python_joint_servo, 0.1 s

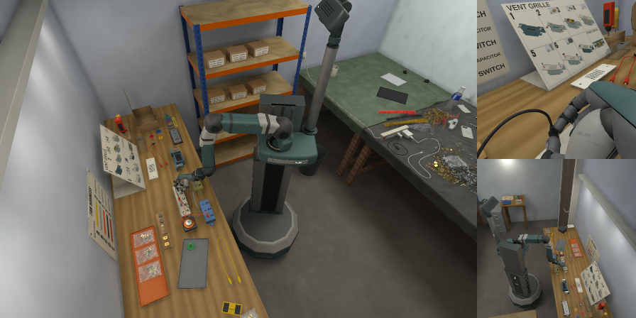R joints 79 73 103 -56 63, 206 -579 68, 63 -44 -64, -57 -82 0, 2, tips 18 34 106, 18 57 109, 7 44 63. Torso joints 794. Base. Camera 1029 -130 1311, -66 -6 -75, -9 100 0
arm.servo_j([1.386, 1.273, 1.804, -0.974, 1.107])
arm.gripper.move(0.002)
arm.move_thumb(0.018, 0.034, 0.106)
arm.move_index(0.018, 0.057, 0.109)
arm.move_middle(0.007, 0.044, 0.063)
torso.move(0.794)
base.move(0.000, 0.000, 0.000)

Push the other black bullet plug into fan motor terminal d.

arm.servo_j([1.374, 1.297, 1.767, -0.960, 1.104])
arm.gripper.move(0.000)
arm.move_thumb(0.018, 0.041, 0.103)
arm.move_index(0.020, 0.048, 0.103)
